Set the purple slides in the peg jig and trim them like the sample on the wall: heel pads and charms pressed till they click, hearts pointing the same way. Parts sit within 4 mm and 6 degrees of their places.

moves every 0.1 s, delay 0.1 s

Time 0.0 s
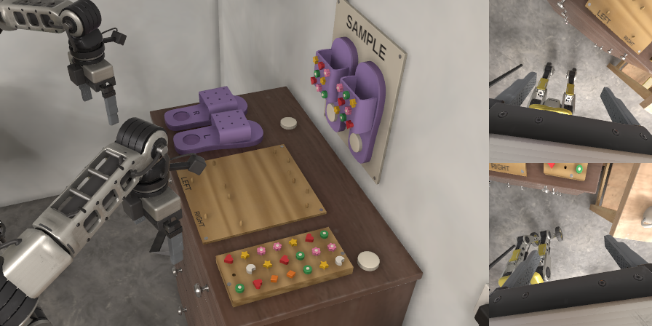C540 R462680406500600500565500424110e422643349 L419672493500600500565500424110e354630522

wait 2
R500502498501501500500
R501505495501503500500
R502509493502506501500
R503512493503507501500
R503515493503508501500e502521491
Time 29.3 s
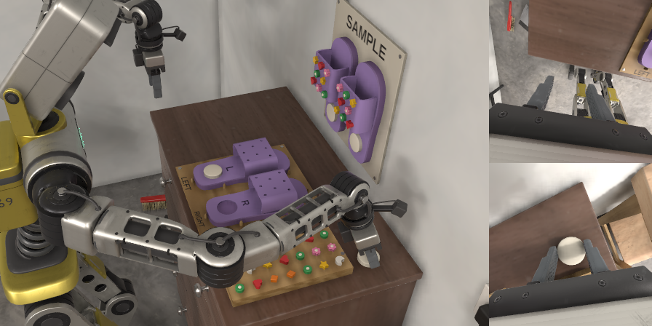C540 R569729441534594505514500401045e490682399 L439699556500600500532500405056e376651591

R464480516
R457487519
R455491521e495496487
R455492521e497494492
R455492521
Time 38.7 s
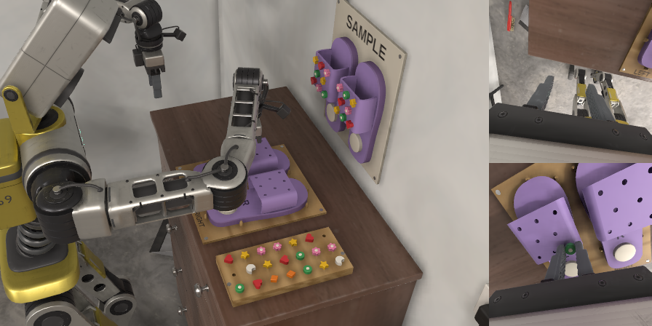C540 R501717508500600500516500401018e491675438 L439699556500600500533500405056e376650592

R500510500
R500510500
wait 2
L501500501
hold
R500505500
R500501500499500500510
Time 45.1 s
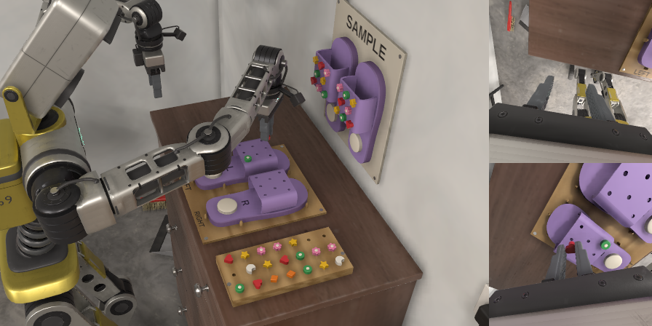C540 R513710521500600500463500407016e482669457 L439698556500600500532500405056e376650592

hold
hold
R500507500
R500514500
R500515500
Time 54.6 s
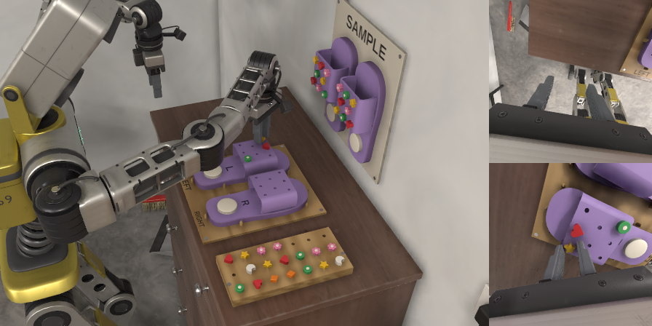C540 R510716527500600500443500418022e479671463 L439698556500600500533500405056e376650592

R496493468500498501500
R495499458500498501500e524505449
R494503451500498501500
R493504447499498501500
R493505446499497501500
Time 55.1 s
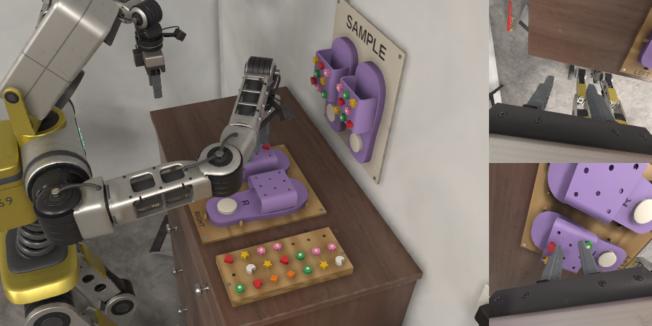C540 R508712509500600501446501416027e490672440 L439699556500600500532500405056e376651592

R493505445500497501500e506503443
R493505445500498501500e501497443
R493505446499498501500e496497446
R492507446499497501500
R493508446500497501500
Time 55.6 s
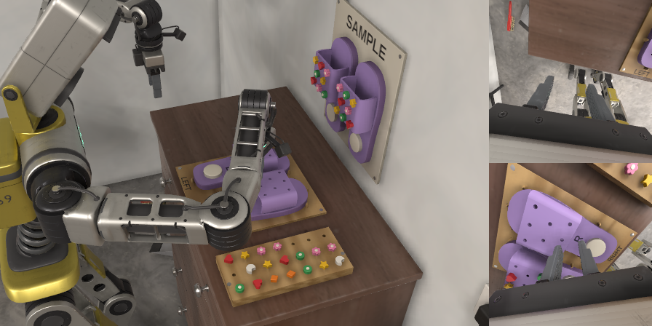C540 R505714479500600500449501414027e492673409 L439699556500600500532500405056e376650592

R494511446500498501500
R493513448499498501500
R493514450499497500500
R495513456
R496510467500499501500
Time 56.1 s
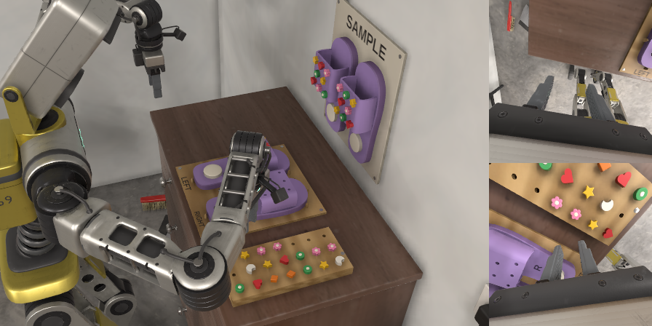C540 R501720450500600500454500411027e482677381 L439698556500600500532500405056e376650592

R497507480500499501500
R499503492
hold
hold
R500508500
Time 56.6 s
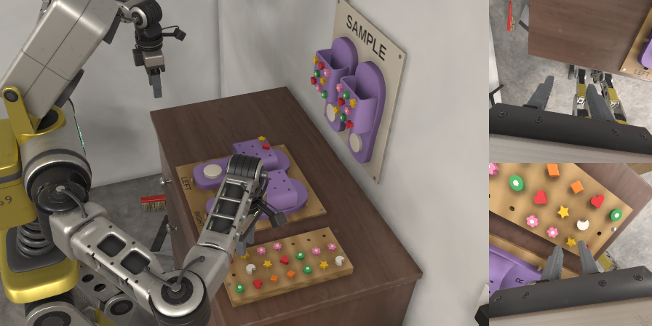C540 R500723440500600501455500411027e476678372 L439698556500600500533500405056e376650592

R500515500
R500516500
R501512500
R500507500
hold
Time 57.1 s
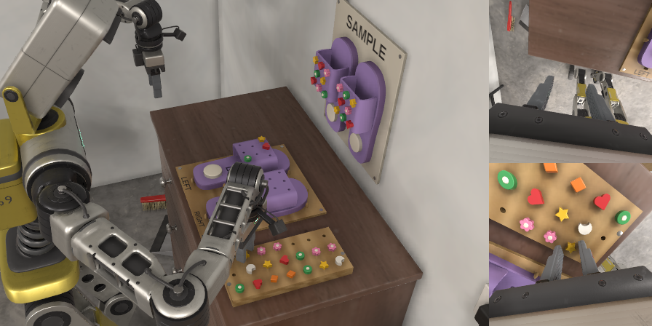C540 R500730440500600500455500411027e476680372 L439698556500600500532500405056e376650592

hold
R500500500499500500473
hold
hold
hold
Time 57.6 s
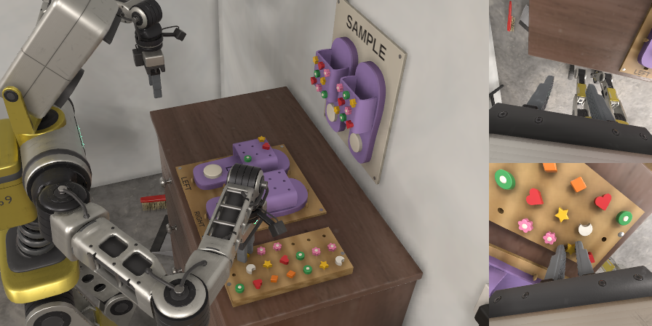C540 R500730440500600499455499411018e476681372 L439698556500600500532500405056e376650592

R500498500
R500490500
R500481502e502490501
R502475513500498500500
R503474526500495500500
R504481538500493500500
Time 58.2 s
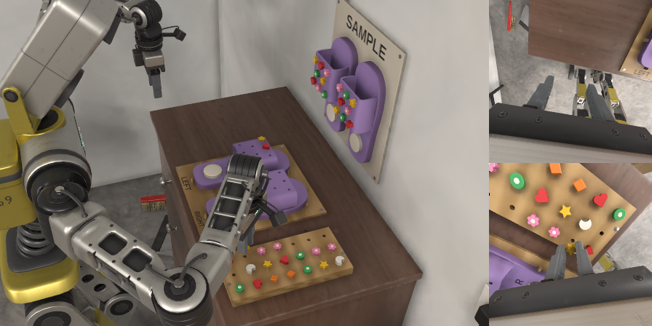C540 R500723442500600500456500410018e478677375 L439698556500600500532500405056e376650592

R505489545500492500500
R505492547500491500500
R505492548501491500500
R505492548501491500500
R505492548500491499500
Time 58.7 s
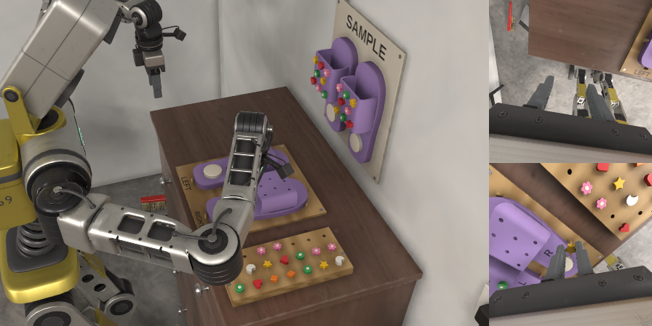C540 R503716466499600499471499404018e490675397 L439698556500600500533500405056e376650592

R505494548500491499500
R505495548501491500500e503490545
R505495548501490500500e500490546
R505495547500490499500
R505496545500491499500
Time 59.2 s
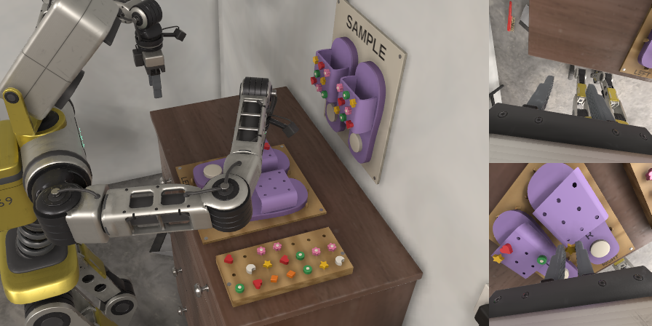C540 R505712493499600499489499401018e493671424 L439698556500600500532500405056e376650592

R505497542501492499500
R504498532501494499500
R503498521501496499500
R502499510
R501500503
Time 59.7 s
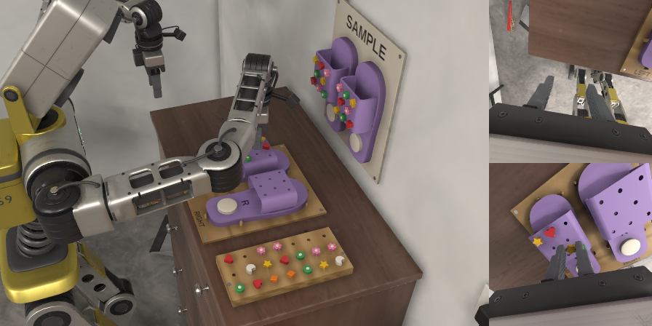C540 R507710513500600500502500400018e488669445 L439699556500600500533500405056e376650592

R500500500500500500500
R500500500
hold
R500501500
R500507500
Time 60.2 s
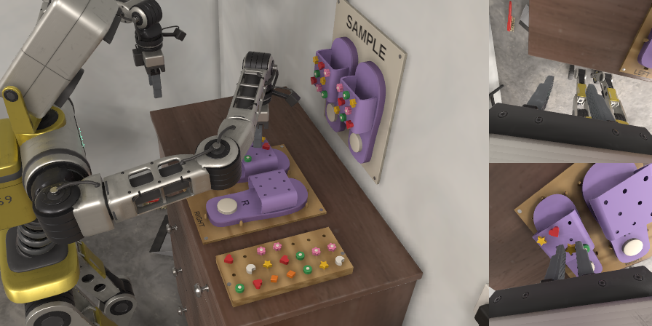C540 R507710514500600500502500400018e488669446 L439698556500600500532500405056e376650592

R500513500
R500514500
R500512500
R499511500
R500510500
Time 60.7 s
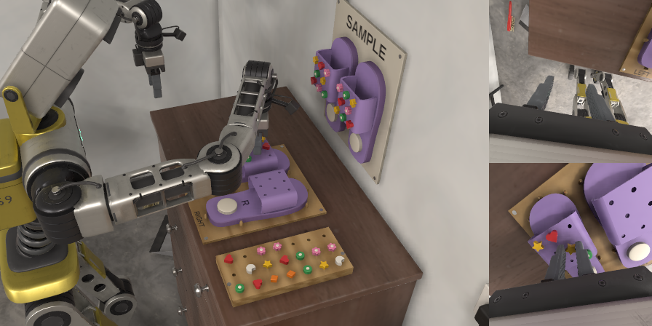C540 R507716514500600500502500400018e488672445 L439698556500600500533500405056e376650592

R500511500
R500510500
R500510500
hold
hold
R500505500
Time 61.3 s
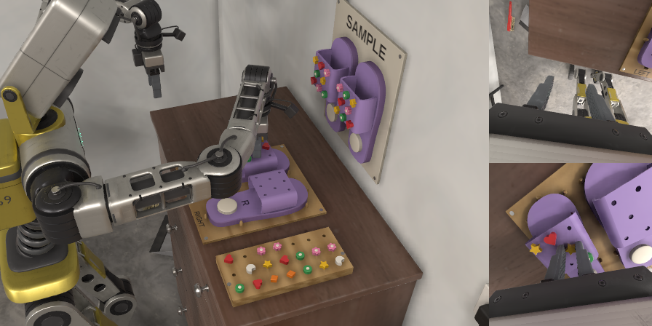C540 R507718514501600500502500400018e488673445 L438698556500600500532500405056e376650592

R500500500499500501510
R500500500500500501504
hold
R500499500
R500497500
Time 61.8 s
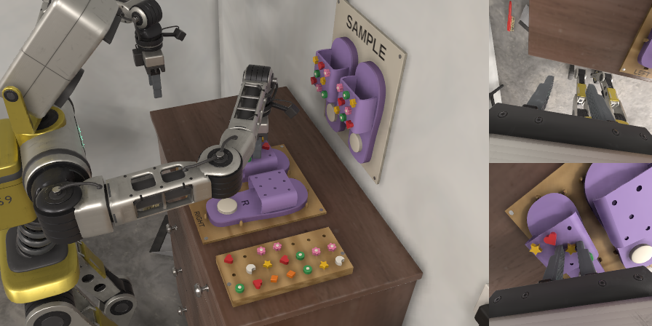C540 R507718514499600500502500400022e488674445 L439698556500600500533500405056e376650592

R500489500
R501482496500500500504e500487496
R506484481500501500500
R511491465500503500500
R513498457500504500500
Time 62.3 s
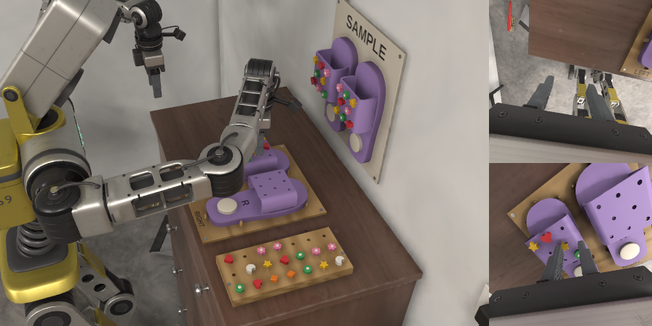C540 R508712508500600500501500400026e489670442 L439698556500600500532500405056e376650592

R514503454499504500500
R514505453500504500500
R514505453500504501500
R515505453500504501500e499501460
R514505453499504500500
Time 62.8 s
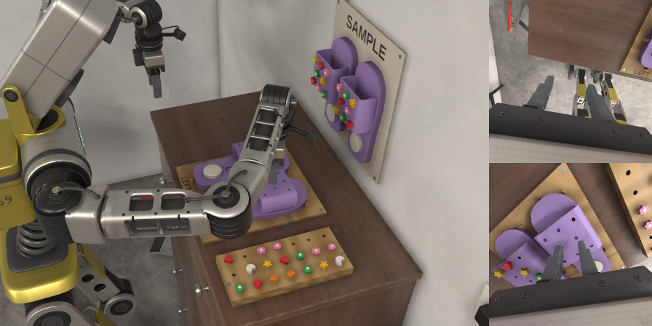C540 R517714483500600500493500400026e493673418 L439698556500600500532500405056e376650592

R514506454499503500500
R514508454500503500500
R514510454500504500500
R514512455500504500500
R514513457500504500500
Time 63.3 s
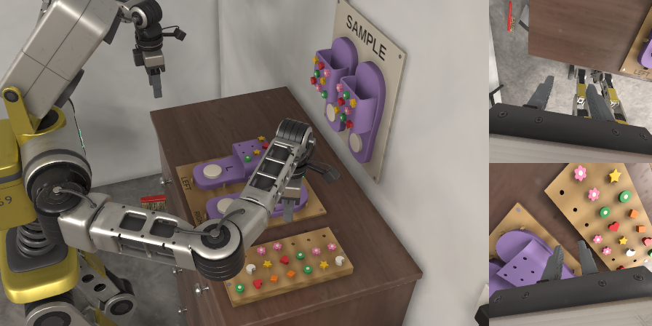C540 R525718457500600500486500401026e490675397 L439698556500600500532500405056e376650592

R512512460500503500500
R509509469500502500500
R506507480499502500500e496499491
R503503490
hold
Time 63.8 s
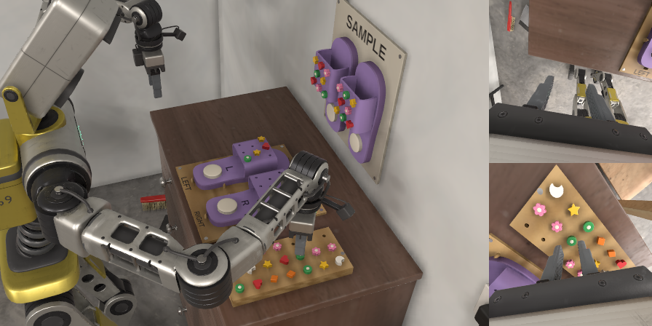C540 R530723440500600500481500402026e485678385 L439698556500600500532500405056e376650592

R500500500
hold
R500501501
R500507501
R500514501
R500516500
R500514500
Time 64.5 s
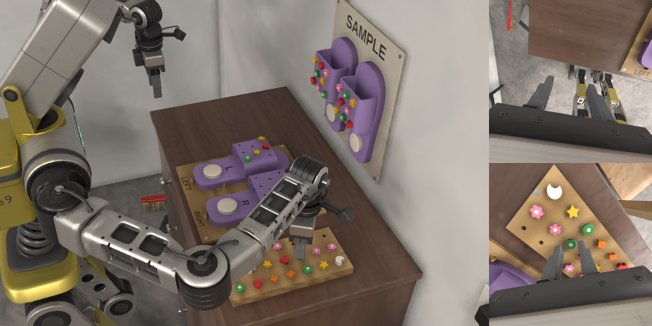C540 R530726440500600500481500402026e484679385 L439698556500600500532500405056e376650592

R500507500
R500502500
hold
R500500500500500501474
hold
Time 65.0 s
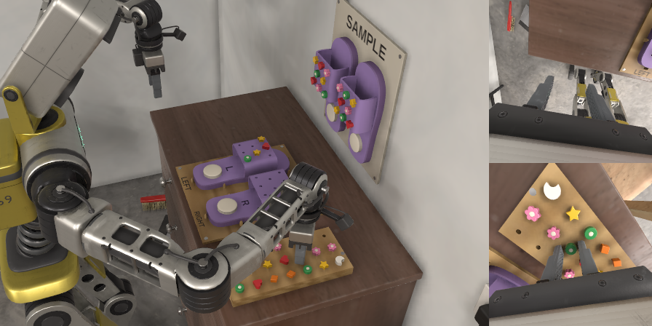C540 R530730440500600500481500402026e484680385 L439698556500600500533500405056e376650592

hold
hold
R500495500
R500485500
R498477506
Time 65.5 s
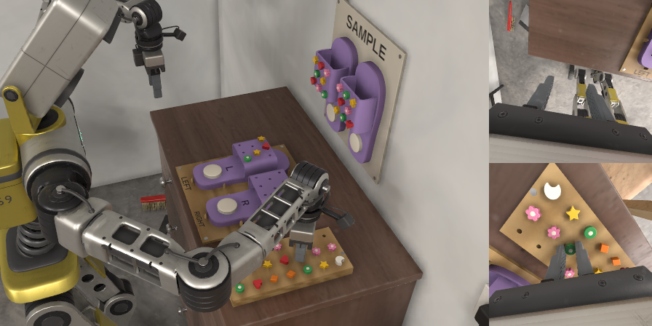C540 R530728440499600500481499402018e485680385 L439698556500600500532500405056e376650592

R494473518
R491476531
R488484541e510491525
R486489545e511493529
R486490546e510493532
